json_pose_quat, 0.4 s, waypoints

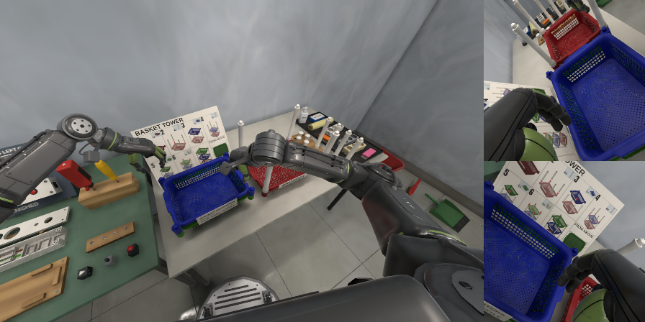R 445 -67 253, 0 0 -100, 94 34 1, 45, tips 15 17 124, 23 77 125, 7 77 126, -10 40 66, -21 39 59. L 534 239 251, -1 0 -100, -34 94 0, 46, tips 15 -16 125, 23 -77 126, 6 -77 125, -10 -40 66, -21 -39 60. Base. Head -10 47. Camera 102 -13 693, 67 -12 -73, -17 -98 0
{"right": {"position": [0.445, -0.067, 0.253], "rotation": [0.001, 0.572, 0.820, 0.002], "gripper": 0.045, "thumb": [0.015, 0.017, 0.124], "index": [0.023, 0.077, 0.125], "middle": [0.007, 0.077, 0.126], "ring": [-0.010, 0.040, 0.066], "little": [-0.021, 0.039, 0.059]}, "left": {"position": [0.534, 0.239, 0.251], "rotation": [0.004, 0.174, -0.985, -0.001], "gripper": 0.046, "thumb": [0.015, -0.016, 0.125], "index": [0.023, -0.077, 0.126], "middle": [0.006, -0.077, 0.125], "ring": [-0.010, -0.040, 0.066], "little": [-0.021, -0.039, 0.060]}, "base": [0.000, 0.000, 0.000], "head": [-0.175, 0.820]}

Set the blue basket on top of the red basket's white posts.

{"right": {"position": [0.445, -0.068, 0.151], "rotation": [0.000, 0.575, 0.818, 0.003], "thumb": [0.015, 0.016, 0.125], "ring": [-0.010, 0.041, 0.066], "little": [-0.021, 0.039, 0.060]}, "left": {"position": [0.531, 0.238, 0.150], "rotation": [0.004, 0.174, -0.985, -0.004], "ring": [-0.011, -0.040, 0.066]}}
